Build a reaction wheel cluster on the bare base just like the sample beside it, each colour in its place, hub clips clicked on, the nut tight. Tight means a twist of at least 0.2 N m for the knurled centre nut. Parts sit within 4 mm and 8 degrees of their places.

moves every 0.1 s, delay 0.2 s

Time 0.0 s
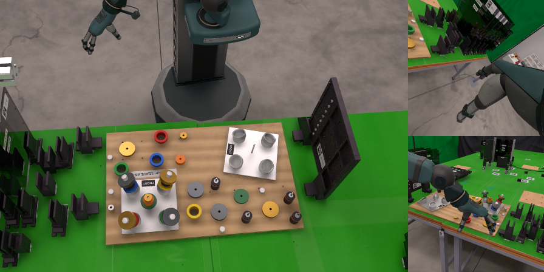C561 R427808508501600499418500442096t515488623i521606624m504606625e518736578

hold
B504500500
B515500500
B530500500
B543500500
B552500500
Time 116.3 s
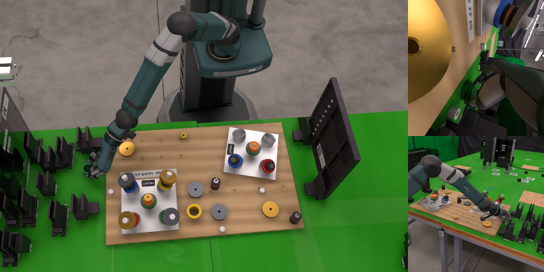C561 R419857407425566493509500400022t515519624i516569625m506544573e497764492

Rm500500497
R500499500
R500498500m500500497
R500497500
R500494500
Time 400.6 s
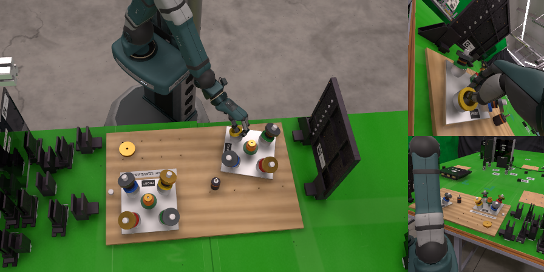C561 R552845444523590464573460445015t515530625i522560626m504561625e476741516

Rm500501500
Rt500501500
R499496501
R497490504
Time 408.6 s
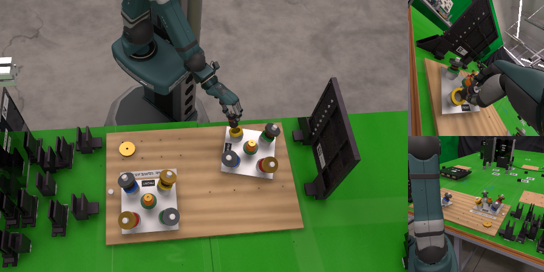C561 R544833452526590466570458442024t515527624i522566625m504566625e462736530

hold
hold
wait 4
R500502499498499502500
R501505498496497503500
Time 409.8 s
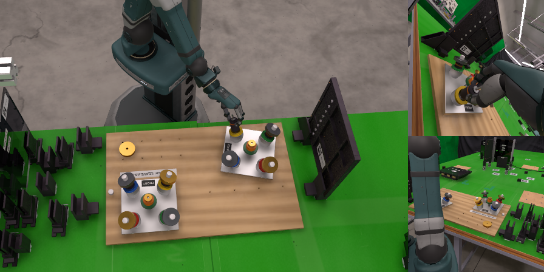C561 R546837451525590463572458445024t515527624i522566625m504566625e466737526

R502505498
R502506498
R502507497
R502509497
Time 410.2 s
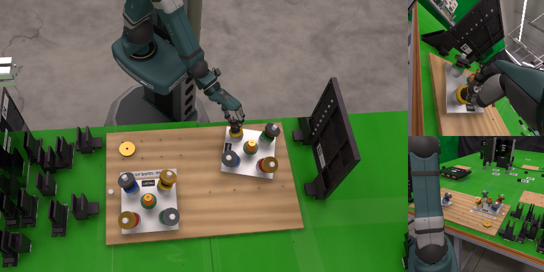C561 R546839450525590463572458445025t516527624i521566625m504566625e468738524

R502507497
R501505498
R501503499
R501502499
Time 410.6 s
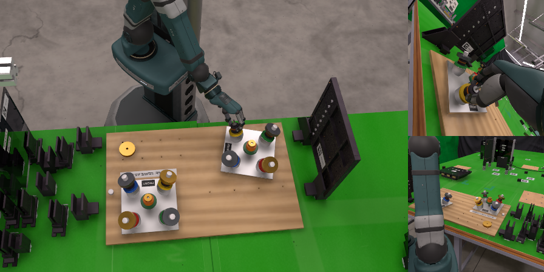C561 R547843449525590463572458445024t516527624i521566625m504566625e471739521

hold
hold
hold
Rt500508498i500495499m500497499
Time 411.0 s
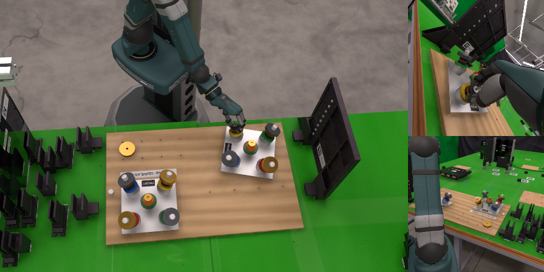C561 R548844449525590463572458445025t516527624i521566625m504566625e472739520

Rt501500500i500499500m500499500
Rt500498500i500502500m500502500
Rt500496500i500504500m500505500
Rt499490500i500512500m500511500
Rt499477499i500523499m500518500
Rt499482500i500519500m500518500
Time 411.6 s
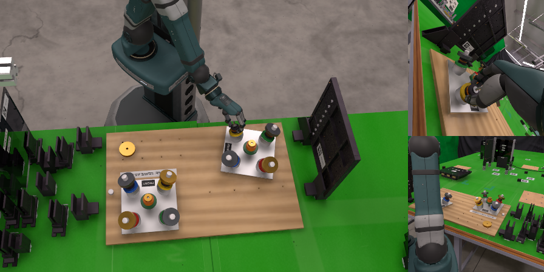C561 R548844449525590463572458445031t516523624i521569626m504569625e472739520

Rt500489500
Ri500503500
hold
R498495502
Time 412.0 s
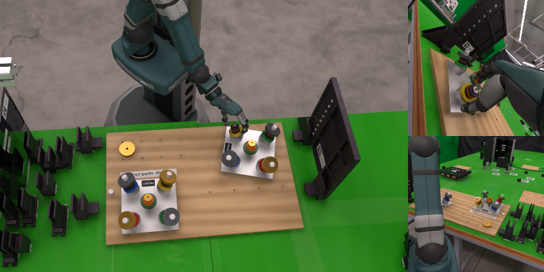C561 R548844449525590463572458445070t515504624i522590626m504588625e472739520

R495485506
R490473510
R486463513
R476469508502503501500
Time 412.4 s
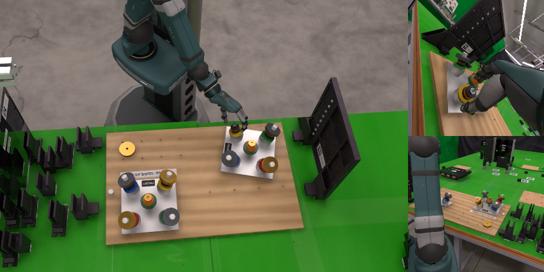C561 R546839450525590463572458445070t516504624i522590625m504589625e470738522

R463485497505508502500
R454500488507512502500
R451506483508514503500
R451508481508514504500
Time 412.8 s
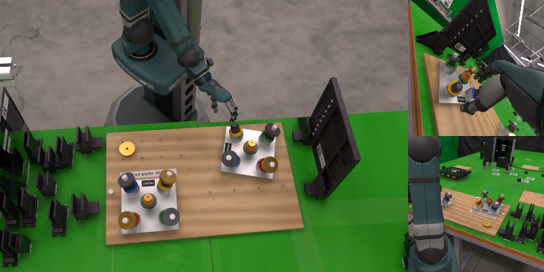C561 R534830452521592466568461438070t516504624i522590625m504589625e456736535

R451508479507515504500
R450508478506514504500
R449508479506514505500
R448508481506513505500
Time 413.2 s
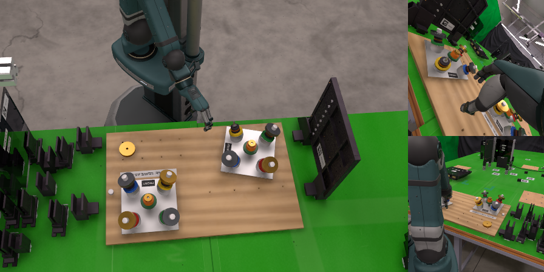C561 R513833446511596473555472421070t516504624i522590625m504589625e453735540

R447508484505513505500
R446509485505512506500
R446509484505511507500
R446509482505510507500
